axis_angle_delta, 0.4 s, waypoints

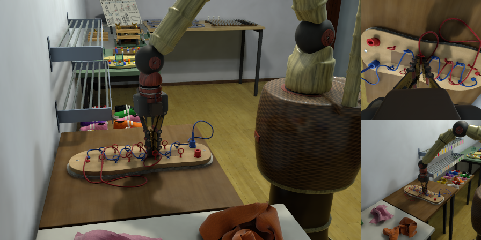R 589 228 43, -1 -1 -100, 92 40 -1, 5. Camera 576 1277 556, -6 -93 -37, -100 7 1

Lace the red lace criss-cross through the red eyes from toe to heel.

position: 0.0 -1.2 2.6; rotation: 0.01 0.00 -1.00 8.6; gripper: 0.1
